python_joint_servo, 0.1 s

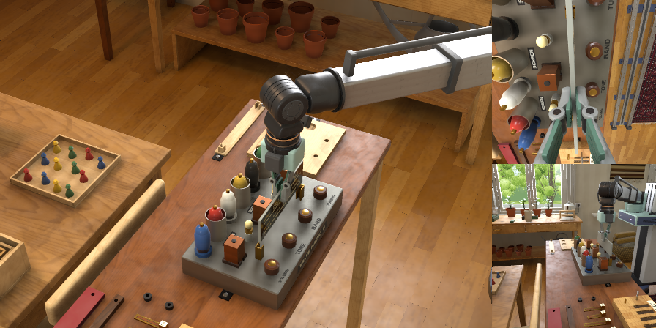R joints -52 96 230 230 0 -96 143, 609 726 149, 0 0 -100, -100 0 0, 4. Torso joints 637. Base. Camera 142 1767 1204, 35 -67 -65, -89 -46 -1
arm.servo_j([-0.915, 1.668, 0.230, 0.230, -0.001, -1.669, 2.490])
arm.gripper.move(0.004)
torso.move(0.637)
base.move(0.000, 0.000, 0.000)

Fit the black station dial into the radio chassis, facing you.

arm.servo_j([-0.914, 1.664, 0.230, 0.230, -0.001, -1.665, 2.489])
arm.gripper.move(0.000)
